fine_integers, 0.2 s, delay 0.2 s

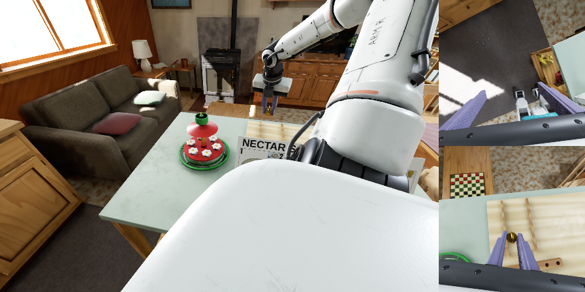R 228 -755 176, 0 -38 -92, -100 0 0, 25. L 464 177 409, 0 0 -100, 0 -100 0, 128. Base. Head -62 40. Camera 110 -75 526, 36 -68 -64, -88 -47 0
22754,-75540,17613,20112,-20023,3936,2478,46402,17656,40874,-31407,-3,-21,12800,0,0,0,-10820,6973

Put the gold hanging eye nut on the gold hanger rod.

29986,-68608,20678,20160,-20090,3929,41,46400,17665,40878,-31421,-3,-15,12800,-6,0,2,-10810,6969
